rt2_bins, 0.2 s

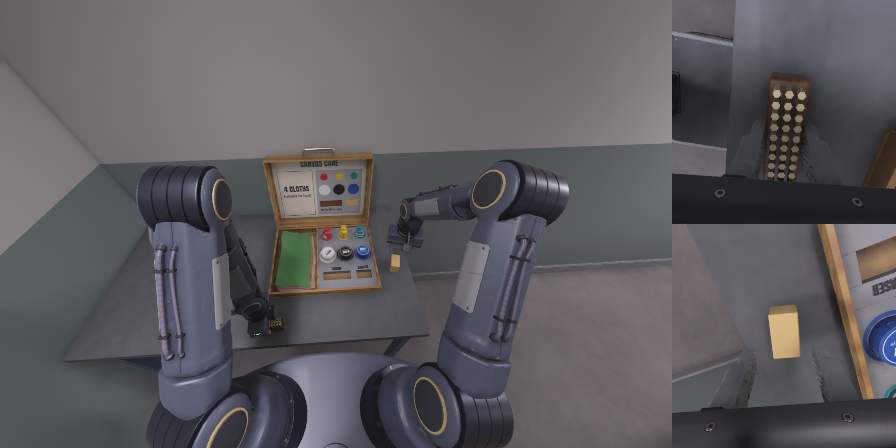R 499 -256 97, 0 0 -100, 25 97 0, 50. L 290 204 30, 0 1 -100, 100 9 0, 31. Base. Head -3 49. Camera 51 -4 780, 66 -3 -75, -5 -100 0

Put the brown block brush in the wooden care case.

0 128 128 128 128 128 128 140 128 128 136 126 128 128 196 128 128 128 128 128
